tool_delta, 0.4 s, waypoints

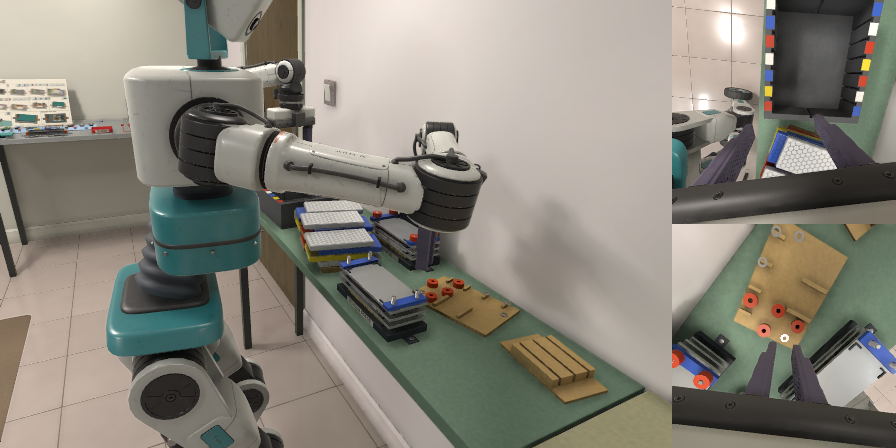R 197 417 844, 0 100 0, -49 0 -87, 23. L -117 323 1230, 0 100 0, 77 0 64, 91. Base. Camera 500, 1 37 93, 100 -2 0

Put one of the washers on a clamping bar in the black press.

R501501565500500519500 L500500500500500500500 B500500500
